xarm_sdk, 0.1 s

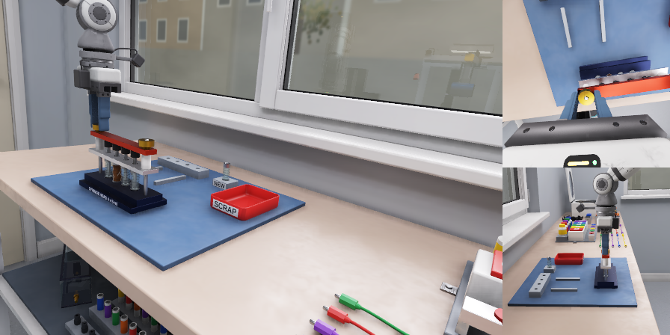R 451 -142 154, 1 0 -100, -8 -100 0, 30. Base. Camera 69 -847 284, 78 57 -26, 61 -79 10
arm.set_servo_cartesian([451.0, -142.4, 154.1, 179.9, -0.6, -4.8])
arm.set_gripper_position(229)
base.move(0.0, 0.0, 0.0)

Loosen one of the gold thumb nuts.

arm.set_servo_cartesian([451.1, -142.4, 154.1, 179.9, -0.6, -4.8])
arm.set_gripper_position(0)
base.move(0.1, 0.0, 0.0)
